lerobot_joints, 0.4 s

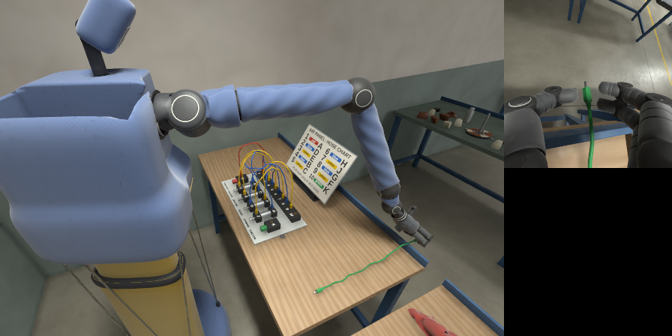R joints -38 99 -61 75 0 -19 -105, 41 -1206 894, -7 -66 -75, -91 -26 32, 30, tips 0 -27 159, 15 26 160, -15 26 160. Torso joints 924. Base. Camera -715 -431 1847, 82 -1 -57, -3 -100 -2
{"j1.pos": -38.3, "j2.pos": 98.9, "j3.pos": -61.1, "j4.pos": 75.4, "j5.pos": 0.5, "j6.pos": -19.4, "j7.pos": -104.5, "grip.pos": 20, "thumb_x.pos": 0.0, "thumb_y.pos": -27.1, "thumb_z.pos": 158.8, "index_x.pos": 15.2, "index_y.pos": 25.9, "index_z.pos": 160.2, "middle_x.pos": -15.2, "middle_y.pos": 26.0, "middle_z.pos": 160.1, "t1.pos": 924.2, "forward.pos": 0.0, "left.pos": 0.0, "turn_left.pos": 0.0}

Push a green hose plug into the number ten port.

{"j1.pos": -38.1, "j2.pos": 96.8, "j3.pos": -60.1, "j4.pos": 74.1, "j5.pos": 0.3, "j6.pos": -19.4, "j7.pos": -106.2, "grip.pos": 20, "thumb_x.pos": 0.0, "thumb_y.pos": -27.4, "thumb_z.pos": 159.1, "index_x.pos": 15.2, "index_y.pos": 26.9, "index_z.pos": 160.4, "middle_x.pos": -15.2, "middle_y.pos": 26.5, "middle_z.pos": 160.3, "t1.pos": 924.2, "forward.pos": 0.0, "left.pos": 0.0, "turn_left.pos": 0.0}
